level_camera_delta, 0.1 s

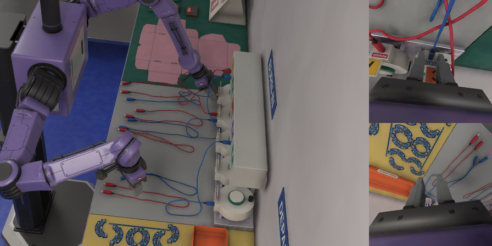R -34 1297 1030, 14 98 10, -59 0 81, 26. L 259 1461 1681, 57 82 -4, 7 0 100, 26. Base. Camera 2329, 6 70 71, 100 -9 0

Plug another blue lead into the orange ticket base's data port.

R499500500 L499500500500500500501
